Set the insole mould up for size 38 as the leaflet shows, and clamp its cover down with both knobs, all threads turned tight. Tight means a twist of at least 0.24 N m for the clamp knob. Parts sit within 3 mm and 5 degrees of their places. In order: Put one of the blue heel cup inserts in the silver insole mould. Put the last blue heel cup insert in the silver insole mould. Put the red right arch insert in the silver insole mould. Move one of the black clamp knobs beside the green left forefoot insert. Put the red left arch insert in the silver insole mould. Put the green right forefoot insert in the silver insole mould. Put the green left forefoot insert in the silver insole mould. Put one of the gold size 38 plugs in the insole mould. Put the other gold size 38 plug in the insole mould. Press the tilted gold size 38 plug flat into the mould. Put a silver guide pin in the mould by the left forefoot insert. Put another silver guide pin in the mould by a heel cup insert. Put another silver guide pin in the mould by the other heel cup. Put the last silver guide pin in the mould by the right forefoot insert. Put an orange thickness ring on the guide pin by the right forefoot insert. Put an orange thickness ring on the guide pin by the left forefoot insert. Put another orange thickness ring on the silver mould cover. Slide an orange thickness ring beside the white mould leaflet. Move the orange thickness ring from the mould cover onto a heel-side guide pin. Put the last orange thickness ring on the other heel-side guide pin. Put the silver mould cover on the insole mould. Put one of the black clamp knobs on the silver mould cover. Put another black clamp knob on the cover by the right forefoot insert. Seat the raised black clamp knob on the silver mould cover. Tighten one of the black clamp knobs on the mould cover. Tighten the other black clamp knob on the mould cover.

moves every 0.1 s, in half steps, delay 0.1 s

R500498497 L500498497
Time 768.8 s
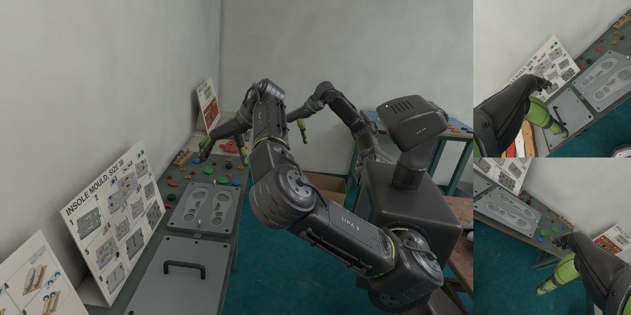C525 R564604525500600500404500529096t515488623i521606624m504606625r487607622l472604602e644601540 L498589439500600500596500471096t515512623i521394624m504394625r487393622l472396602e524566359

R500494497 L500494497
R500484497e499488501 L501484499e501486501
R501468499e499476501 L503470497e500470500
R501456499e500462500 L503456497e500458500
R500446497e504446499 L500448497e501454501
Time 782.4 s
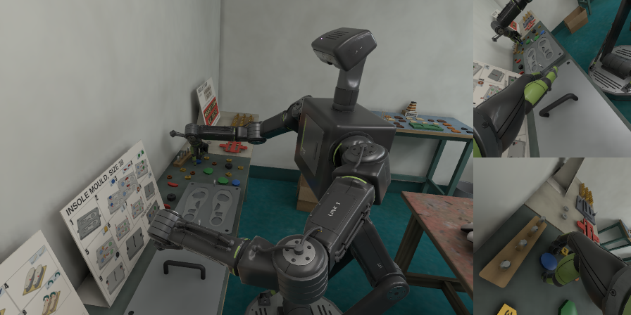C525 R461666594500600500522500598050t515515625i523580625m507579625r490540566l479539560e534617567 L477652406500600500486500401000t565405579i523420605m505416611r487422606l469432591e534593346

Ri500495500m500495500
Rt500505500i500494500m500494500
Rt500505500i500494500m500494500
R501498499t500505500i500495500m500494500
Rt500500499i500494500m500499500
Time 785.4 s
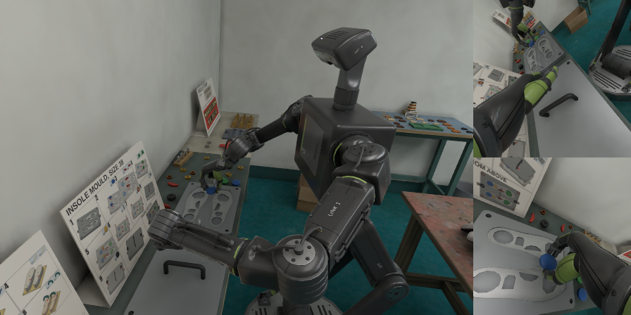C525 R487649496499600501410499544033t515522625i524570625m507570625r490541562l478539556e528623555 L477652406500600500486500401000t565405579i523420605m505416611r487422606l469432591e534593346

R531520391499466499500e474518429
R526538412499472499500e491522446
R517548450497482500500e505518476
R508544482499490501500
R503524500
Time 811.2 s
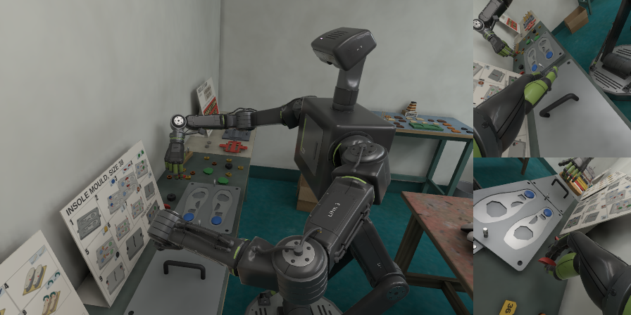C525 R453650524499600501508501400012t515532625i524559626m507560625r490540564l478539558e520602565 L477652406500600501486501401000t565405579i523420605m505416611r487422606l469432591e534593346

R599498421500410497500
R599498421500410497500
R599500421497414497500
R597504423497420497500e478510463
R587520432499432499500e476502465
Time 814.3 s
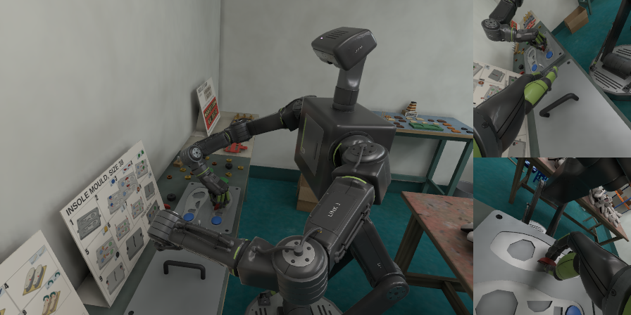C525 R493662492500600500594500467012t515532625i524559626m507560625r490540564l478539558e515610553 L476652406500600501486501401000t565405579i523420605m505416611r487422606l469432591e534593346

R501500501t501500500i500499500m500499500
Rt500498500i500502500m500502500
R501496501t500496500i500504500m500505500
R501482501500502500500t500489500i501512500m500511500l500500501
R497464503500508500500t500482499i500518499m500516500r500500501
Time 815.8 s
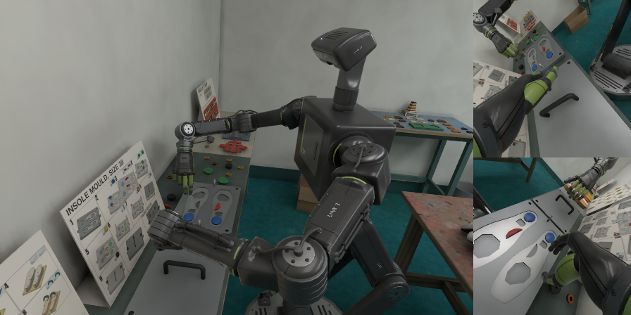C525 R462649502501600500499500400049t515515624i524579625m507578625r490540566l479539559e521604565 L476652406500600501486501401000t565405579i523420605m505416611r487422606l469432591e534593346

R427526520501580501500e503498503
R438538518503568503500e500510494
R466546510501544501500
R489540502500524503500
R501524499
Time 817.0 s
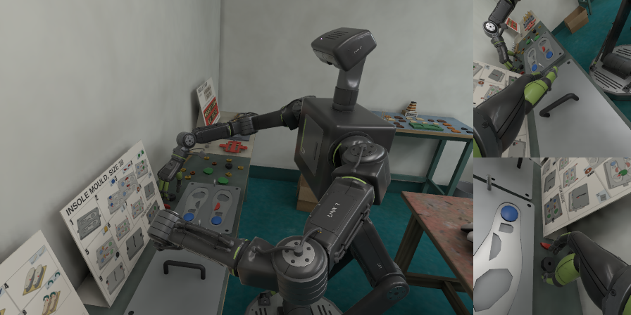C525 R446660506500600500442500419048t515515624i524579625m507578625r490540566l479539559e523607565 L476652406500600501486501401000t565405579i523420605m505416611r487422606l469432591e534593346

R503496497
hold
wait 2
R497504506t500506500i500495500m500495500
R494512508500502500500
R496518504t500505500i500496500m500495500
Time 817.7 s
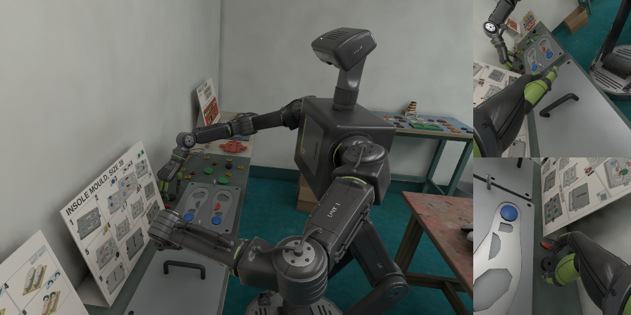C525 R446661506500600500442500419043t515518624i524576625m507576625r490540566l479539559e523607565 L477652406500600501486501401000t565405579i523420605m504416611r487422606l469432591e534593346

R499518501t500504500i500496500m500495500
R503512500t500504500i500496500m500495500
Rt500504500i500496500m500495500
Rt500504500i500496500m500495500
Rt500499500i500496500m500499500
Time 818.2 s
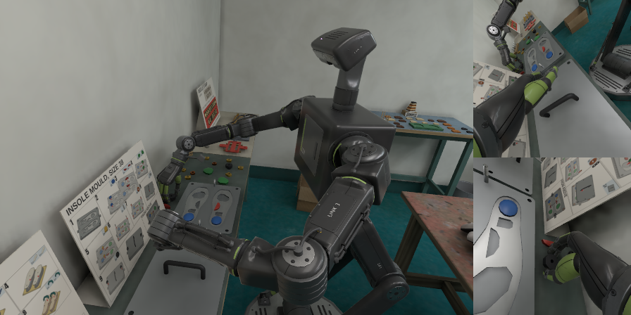C525 R445664507500600500441500419031t515523625i524569625m507569626r490540566l479539559e523608564 L476652406500600501486501401000t565405579i523420605m505416611r487422606l469432591e534593346

Ri500496500m500500499
Ri500496500
Rt500501500i500496500
Rt501505499i500500499m500498500
Rt501507499i500500499m500497500r500501498l500500498
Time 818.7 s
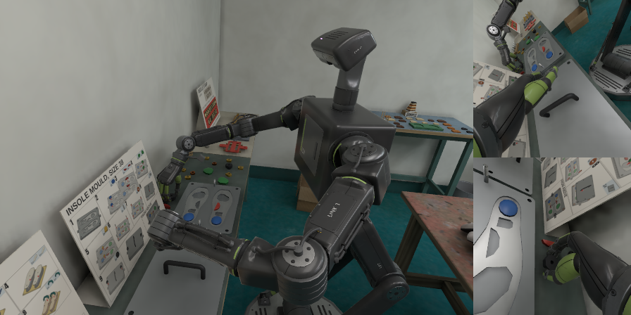C525 R445664507500600500441500419030t515522625i524564625m507568625r490540566l479539559e523608564 L476652406500600501486501401000t565405579i523420605m505416611r487422606l469432591e534593346

R501494501t500506499m500498500r500500497
R501480501i500498500m500497499r500500497l500500497
R505464506t500505499i499497500r500500497
R523458531r500500497l501501498
R544462560t500506499m499496499l500501498
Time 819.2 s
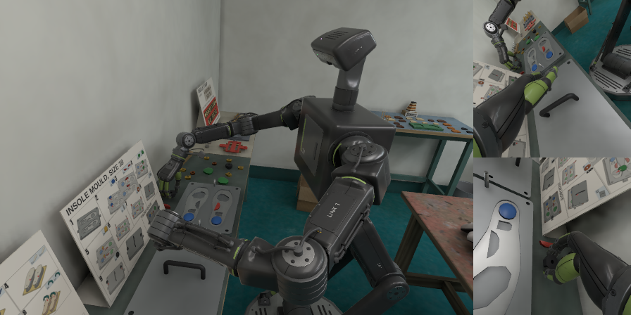C525 R446660508500600500441500419027t515524624i524565625m507568625r490540562l479539556e523607565 L476652406500600501486501401000t565405579i523420605m505416611r487422606l469432591e534593346

R560478584i500497499r500501498l500501498
R569488594t500507499r500501498l500501498
R574496600t501508498i500496499m500496498r500501498l500501498
R570498598m500495498r500501498l500501498
R566506591t501509498r500501498
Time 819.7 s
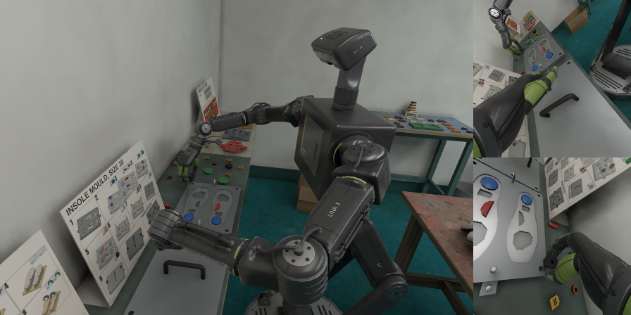C525 R463656531499600500441500419026t515524624i524564625m506567625r490541559l478541553e541599582 L477652406500600501486501401000t565405579i523420605m505416611r487422606l469432591e534593346

R560514581l500500499
R543522556
R527530532r499501499
R512530513
R504524504
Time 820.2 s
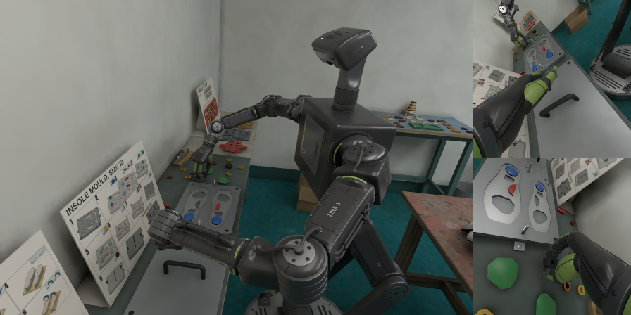C525 R474662547499600500441500419026t515525624i524564625m506567625r490543557l478542551e554591589 L477652406500600501486500401000t565405579i523420605m505416611r487422606l469432591e534593346

hold
R503502497
hold
hold
hold
Rt500504499i500498499m500498499
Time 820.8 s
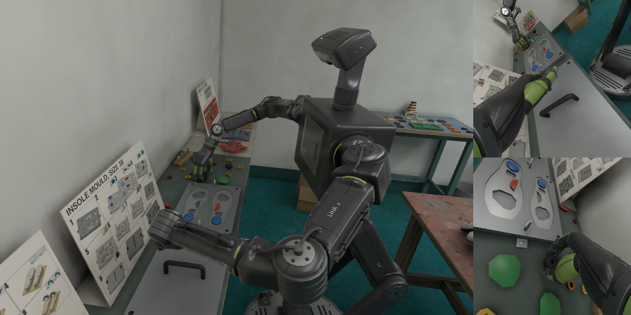C525 R474664547500600500441500419026t515525624i524564625m506567625r489543556l478542551e554592589 L477652406500600501486500401000t565405579i523420605m505416611r487422606l469432591e534593346

Rt500501500i500499500m500499500
Rt500498500i500502500m500502500
Rt500496500i500505500m500504500
Rt500490500i500514500m500511500r500499502l500500501
Rt500488500i500516500m500514500r500498504l501498503
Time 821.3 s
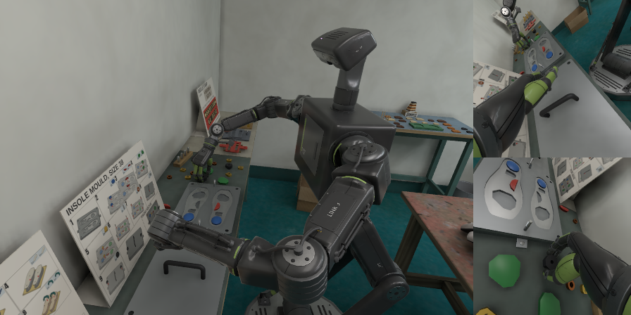C525 R474664547500600500441500419034t515521624i524568625m506571625r489543557l478542551e554592589 L476652406500600501486500401000t565405579i523420605m505416611r487422606l469432591e534593346

Rr500499503l500499503
Rt500496500i500505500r501497504l501499505
Rr500499505l501499504
Rl501499504
Rr500501503
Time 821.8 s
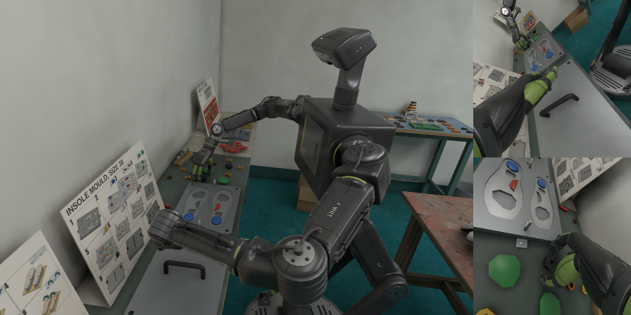C525 R474664547500600500441500419058t515510624i524583625m506583625r490539564l479539558e554592589 L476652406500600501486500401000t565405579i523420605m505416611r487422606l469432591e534593346

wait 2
R501494499
R501484499
R500470500
R501458499
R500450497499504499500
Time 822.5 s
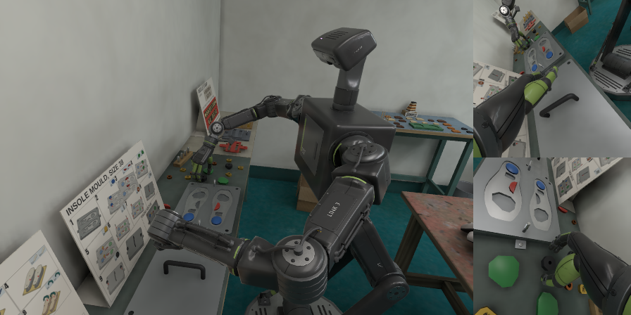C525 R474660547500600500441500419058t515510624i524583625m506583625r490540566l479539559e555590590 L476652406500600501486500401000t565405579i523420605m505416611r487422606l469432591e534593346

R487450477497514497500e493484501
R466454444496528496500
R450466415492542494500
R440482398490554492500
R436492391488562492500
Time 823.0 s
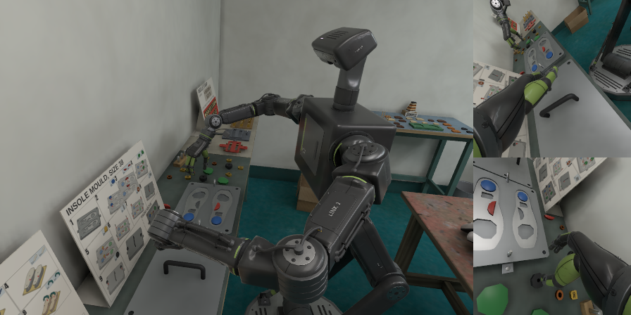C525 R468650537503600496427500432058t515510624i524583625m506583625r490540566l479539559e550590588 L477652406500600500486500401000t565405579i523420605m505416611r487422606l469432591e534593346

R436494388485566495500
R438498389485568498500
R439502391486566499500
R444518400484560501500
R453542416487552501500
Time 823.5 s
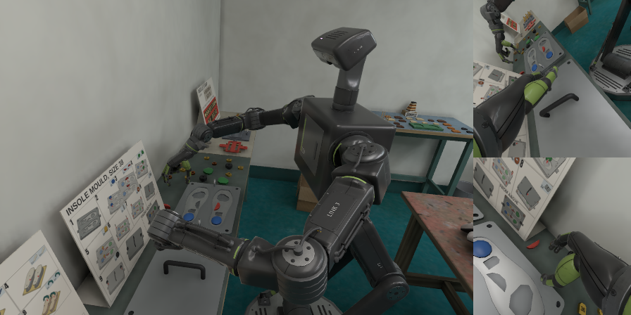C525 R450650508502598481401499484058t515510624i524583625m506583625r490540566l479539559e531605572 L476652406500600501486500401000t565405579i523420605m505416611r487422606l469432591e534593346

R472556442493538501500
R489556473496522501500
R500542494499510501500
R504520502499504501500
hold
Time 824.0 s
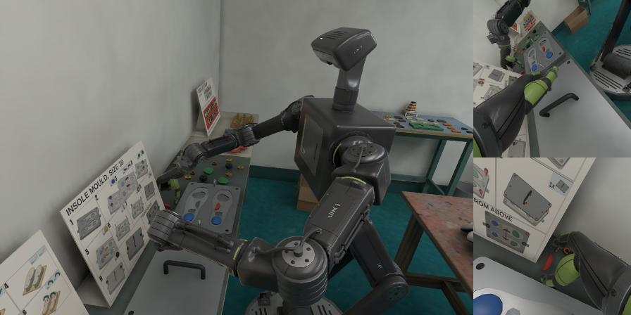C525 R442662495495597475401498514058t515510624i524583625m506583625r490540566l479539559e525617558 L476652406500600501486501401000t565405579i523420605m505416611r487422606l469432591e534593346

hold
hold
hold
R496502504t500505500i500495500m500495500
R493508507
R494514503t500505500i500495500m500495500
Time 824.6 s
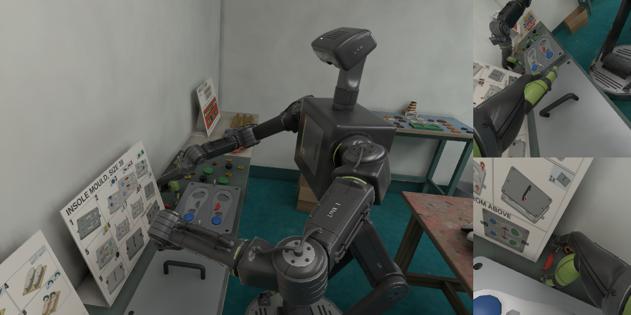C525 R441663495494597474401498514053t515513624i524580625m506581625r490540566l479539559e525618558 L477652406500600501486501401000t565405579i523420605m505416611r487422606l469432591e534593346

R497518497t500504500i500495500m500495500
R502512496t500504500m500495500
Rt500504500i500495500m500495500
Rt500504500i500496500
Rt500504500i500496500m500496500
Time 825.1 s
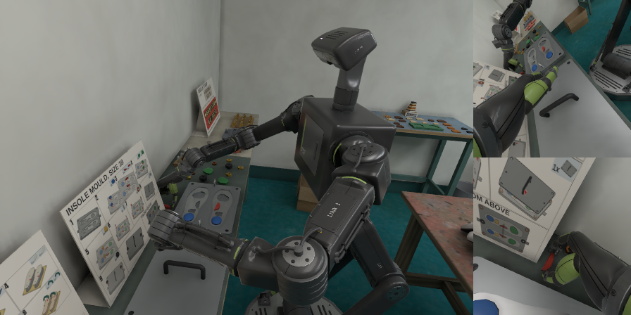C525 R441666495494596474401497514040t515519624i524573625m506574625r490540566l479539559e525619556 L477652406500600501486501401000t565405579i523420605m505416611r487422606l469432591e534593346

R503502500t500504500i500496500m500496500
R503502503t500504500i500496500m500496500
R504500510t500504500i500496500m500496500
R506500522t500504500i500496500m500496500
R508500536t500505500i500496500m500496501
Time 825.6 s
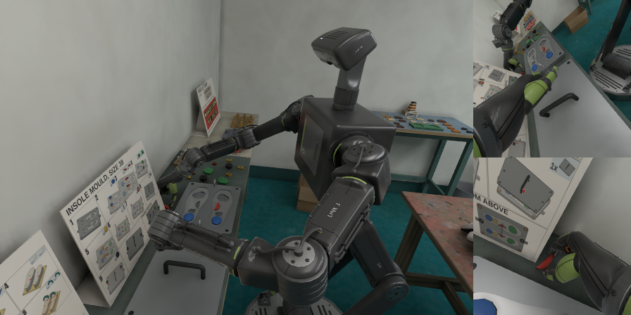C525 R441666496494596474401497514028t515525624i524567625m506569625r490540566l479539559e525619557 L476652406500600501486501401000t565405579i523420605m505416611r487422606l469432591e534593346

R509500543t500505500i500496500m500496501
R508500539t500505500i500495500m500496501
R506500527t500504500i500495500m500495500
R503502516t500505500i500495500m500495500e501490510
Rt500505500i500495500m500495500
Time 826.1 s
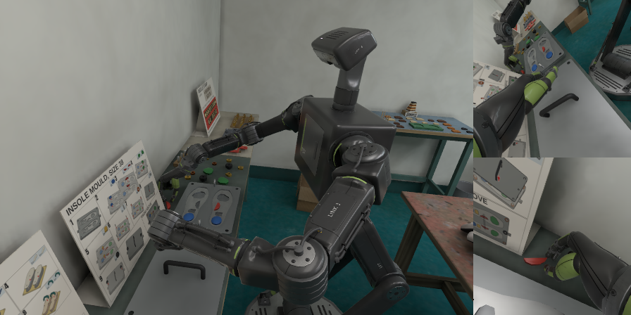C525 R442666504494596474401497514013t515532624i524559625m506561625r490540566l479539559e529617562 L477652406500600501486501401000t565405579i523420605m505416611r487422606l469432591e534593346

Rt500505500i499495500m500496500
Rt500505500i499495500m500496501
Rt500503500i500496500m500498500
Rt500486500i500515500m500515500
R504502499t500473500i500532501m500526499
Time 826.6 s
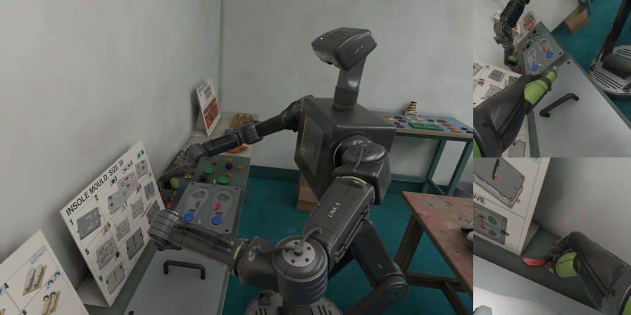C525 R442666505494596474401497514002t515538625i524553626m507557625r490540566l479539559e528616563 L477652406500600501486501401000t565405579i523420605m505416611r487422606l469432591e534593346

Rt500475500i501527500m499534499
Rt500480499i500515499m498527498
Rt499487499m498517498
Rt499491499m500499501
Rm501491503
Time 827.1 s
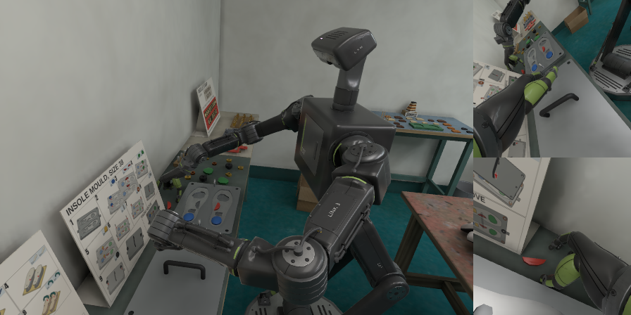C525 R442666505494597474401498514067t515507624i524583626m505596623r490540566l479539559e528616563 L476652406500600501486501401000t565405579i523420605m505416611r487422606l469432591e534593346

Rm501489502
Rt500505500i500499500m501500501
Rt500506501r500500498l500500499
Rt500506501i500498500m500503501l500500498
Rt500504500m500501500r500501498
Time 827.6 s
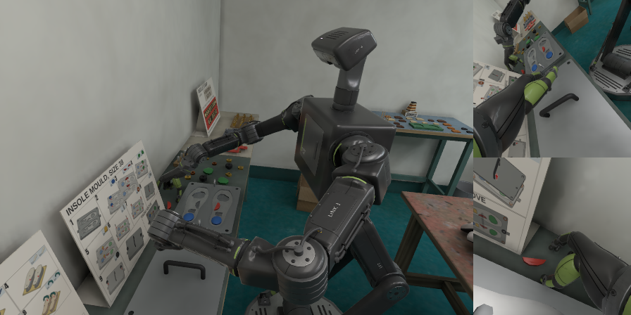C525 R442666505494596474401498514061t515510624i524583626m507589625r490540564l479539559e528616563 L477652406500600501486501401000t565405579i523420605m505416611r487422606l469432591e534593346

hold
Rm500499500r500500499l500500499
R503498500t500497500i500502500m500495501r500500502l500500502
R503496500m500495501
R503486500m500493500
R501472501r500500501
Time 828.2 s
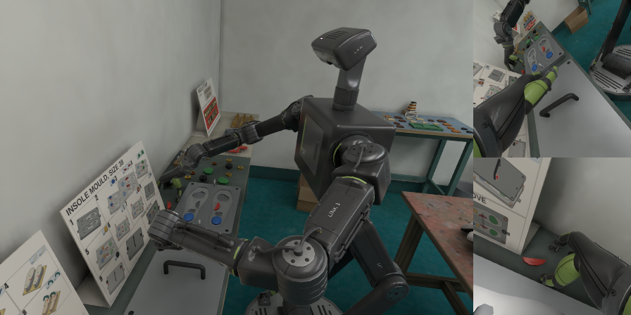C525 R442666505494597474401498514059t515511624i524583626m507585626r490541565l478539559e529616563 L476652406500600501486501401000t565405579i523420605m505416611r487422606l469432591e534593346

R499462501503486500500m500499500
R499466499507466499500m500501500
R499472499510444499500m500502500
R499472499513426499500
R499470499514416504500
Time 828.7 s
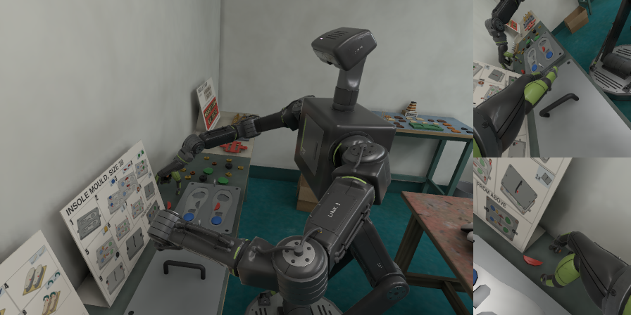C525 R442658505502598480401499484058t515510624i524584626m507583625r490541565l478539559e526610566 L477652406500600501486501401000t565405579i523420605m505416611r487422606l469432591e534593346

R500472500514416506500
R500484503512416508500
R501504501511412509500
R501518499509416510500
R503522497507424510500
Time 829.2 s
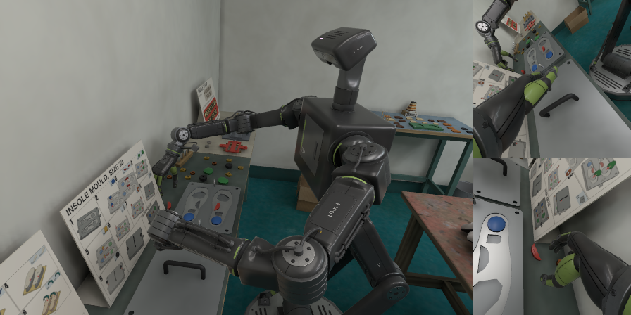C525 R442655505505600496442499419059t515510624i524584626m506584625r490541566l478539559e519604563 L476652406500600501486501401000t565405579i523420605m505416611r487422606l469432591e534593346

R504522499505438509500
R504524499503460506500
R504520499501480504500
hold
hold
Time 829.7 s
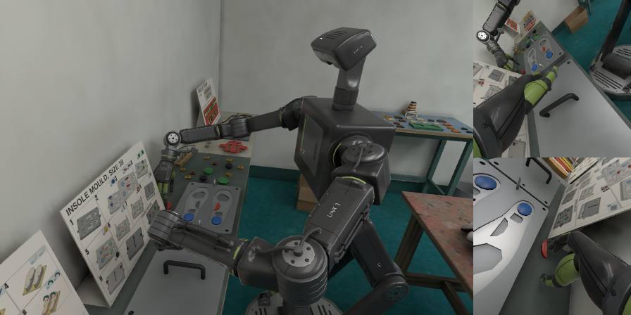C525 R442661505500600500478500402059t515510624i524584626m507584625r490541566l478539559e514606554 L476652406500600501486501401000t565405579i523420605m504416611r487422606l469432591e534593346

hold
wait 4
R503498503
hold
R501498501
hold
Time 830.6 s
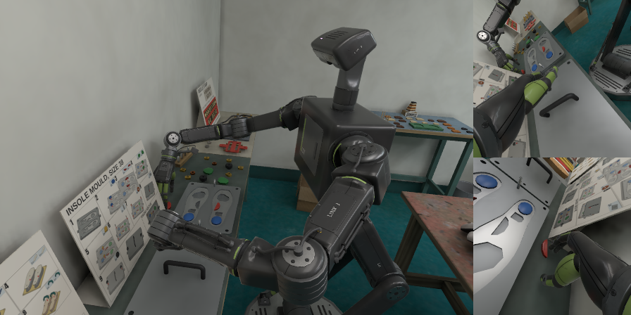C525 R442661506500600500478500402059t515510624i524584626m507584625r490541566l478539559e514606554 L476652406500600501486501401000t565405579i523420605m505416611r487422606l469432591e534593346

hold
R501486499500502500500t500506500i500494500m500494500
R502476496500510500500t500512500i500488500m500488500
R505480490500530500500t500512500i500488500m500488500
R508492482501552501500t500510500i500494500m500493500
R509498481501568501500t500503500i500495500m500495500
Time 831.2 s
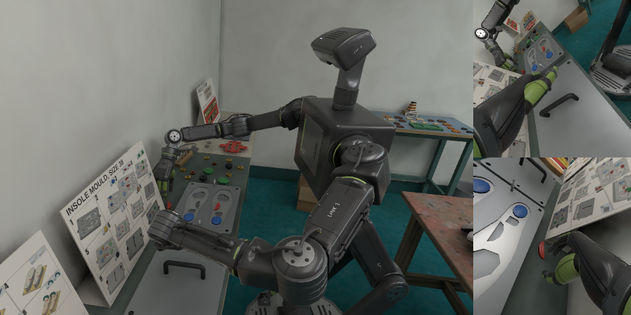C525 R442658504500600500468500405038t515520624i524573626m506573625r490541566l478539559e516606557 L476652406500600501486501401000t565405579i523420605m505416611r487422606l469432591e534593346

R508496479499576501500t500503500e526514523
R510496478499580501500e525538501
R508496476499582501500t500502499i499498499m500499499r500500499l501500499e516542485
R505496479499578501500t500501500i500499500m500499500r500500501l501500500
R505498482500568500500
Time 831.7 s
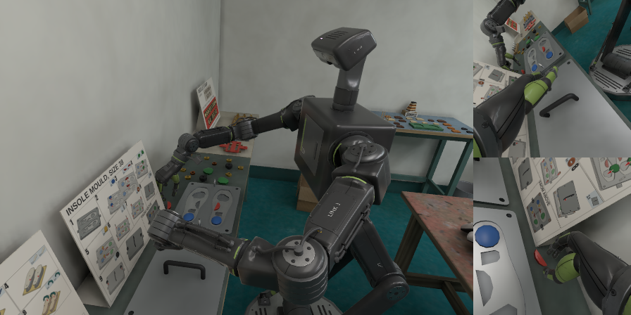C525 R444658499500600500415500447027t515525624i524568625m506568625r490541565l479539559e522612561 L477652406500600501486501401000t565405579i523420605m505416611r487422606l469432591e534593346

R505506485500546500500l500500501
R505512490500526500500
R503510497500512500500
R503502500
hold
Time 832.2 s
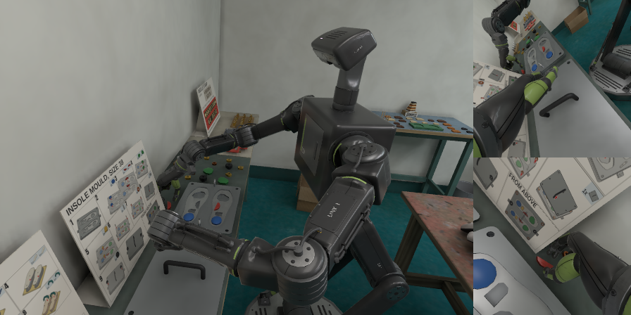C525 R444660496500600499402500482027t515526624i524567626m506567625r490541566l479539560e522617555 L476652406500600501486501401000t565405579i523420605m505416611r487422606l469432591e534593346

hold
hold
R504512502t500505500i500494500m500495500
R504524502
R504528502t500505500i500493500m500495500
R503522500t500504500i500494500m500495500
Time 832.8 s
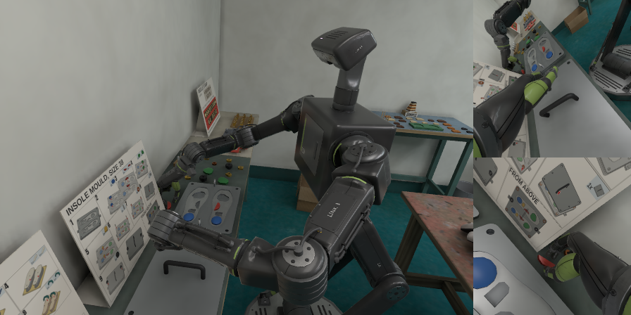C525 R445663496500600500402500482019t515529624i524563626m506564625r490541566l479539560e523618555 L476652406500600501486501401000t565405579i523420605m505416611r487422606l469432591e534593346

R503512500t500504500i500493500m500495500
Rt500502500m500495500
R504502502501500499500i499497499m500499499
Rt500503499r500500499l500500499
Rr500500498
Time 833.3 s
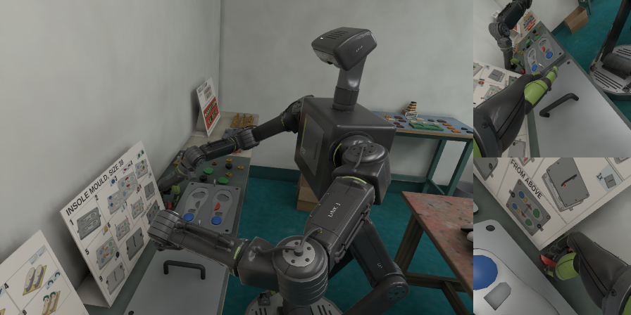C525 R445666496500600500402500482012t515531625i524557626m507558626r490541566l479539560e524619555 L477652406500600501486501401000t565405579i523420605m505416611r487422606l469432591e534593346

Rl500500498
hold
R503498503
R503482503
R504460502
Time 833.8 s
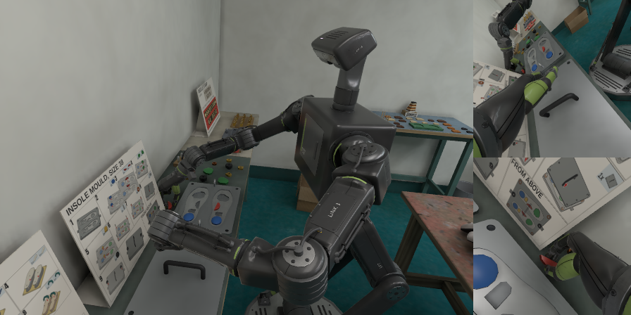C525 R445666496500600500402500482012t515531625i524557626m507559625r490541564l479539558e523619555 L476652406500600501486501401000t565405579i523420605m505416611r487422606l469432591e534593346

R520430501
R538416500500496500500
R550434498500472500500
R552462498500446500500
R544484501499426499500
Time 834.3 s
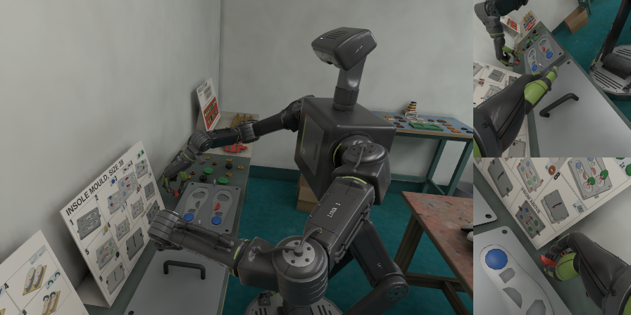C525 R453650495500600501405500469012t515531625i524557626m507559625r490541564l479539558e524614560 L477652406500600501486501401000t565405579i523420605m505416611r487422606l469432591e534593346

R534494502499414499500
R527498503499410499500
R527498500499408499500
R524498497497408500500
R523500498497408500500
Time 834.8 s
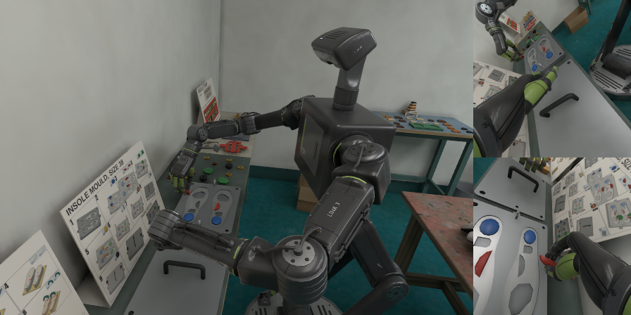C525 R462649496500600501455501411012t515531625i524557626m507559625r490541564l479539558e526607568 L476652406500600501486501401000t565405579i523420605m504416611r487422606l469432591e534593346

R523502498499408499500
R523502498499410499500
R524504497499410499500
R524504500500410500500
R524508500500410500500
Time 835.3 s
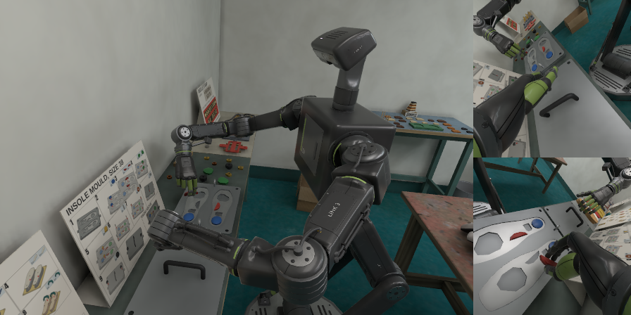C525 R467650495500600500536500407012t515531625i524557626m507559625r490541564l479539558e518607559 L476652406500600501486501401000t565405579i523420605m505416611r487422606l469432591e534593346

R523510498501410499500
R521514500501410499500
R518516500501412499500e462476446
R516520499500418500500e460464453
R508520500500428500500e468462459
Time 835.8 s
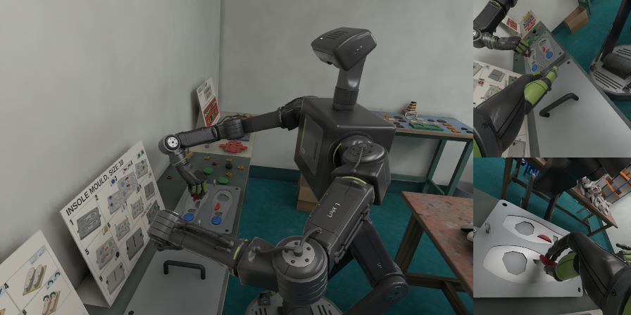C525 R472654495500600500593500463012t515531625i524557626m507559625r490541564l479539558e508604545 L476652406500600501486501401000t565405579i523420605m504416611r487422606l469432591e534593346

R507522502500450500500e478476466
R504522502500470500500e487488477
R503514503
R501504501
hold
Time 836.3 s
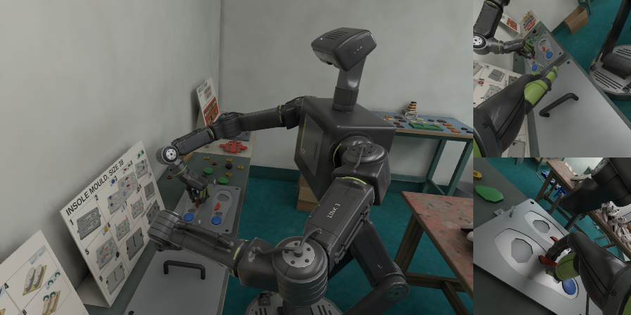C525 R473660495500600500600500495012t515531625i524557626m507559625r490541564l479539558e503599538 L476652406500600501486501401000t565405579i523420605m505416611r487422606l469432591e534593346

hold
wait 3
R503500500500510500500
R504502502500520500500
R504504502
R504504502500506500500
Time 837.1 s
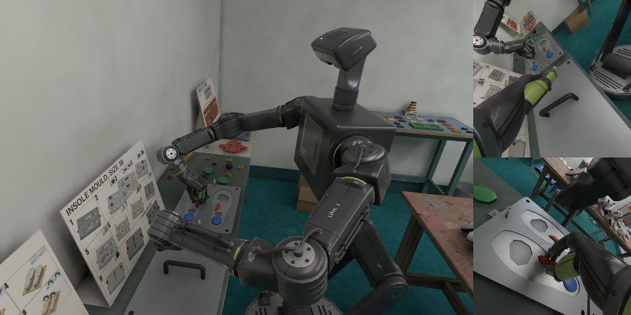C525 R473660495500600500599500486012t515531625i524557626m507559625r490541564l479539558e504599539 L476652406500600501486501401000t565405579i523420605m505416611r487422606l469432591e534593346

R503504500
hold
R501500501
hold
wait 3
R501494501
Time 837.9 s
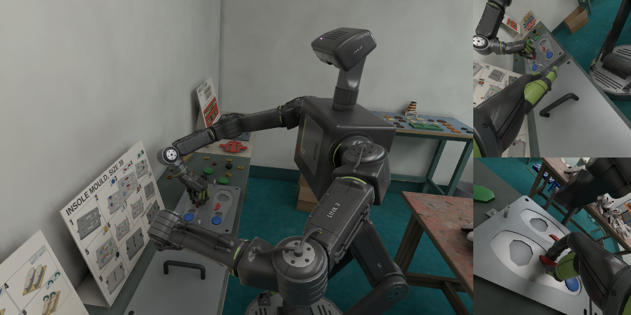C525 R473661495501600500599499485012t515531625i524557626m507559625r490541564l479539558e504600540 L476652406500600501486501401000t565405579i523420605m505416611r487422606l469432591e534593346

R501492501501498501500
R501496501
R504502502
hold
R501500501
